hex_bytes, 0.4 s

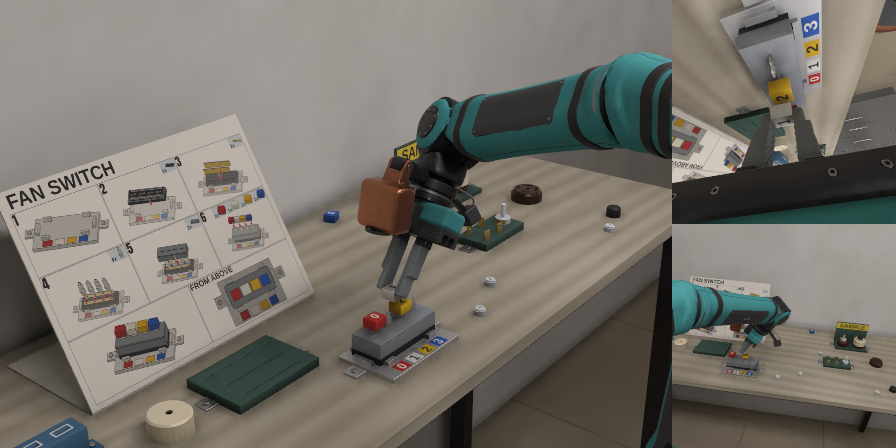R 63 620 1227, -39 82 -41, 73 0 -69, 21. Camera 715, -1 39 92, 100 3 0

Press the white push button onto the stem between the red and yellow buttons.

81080D8157DF8017CDFF5
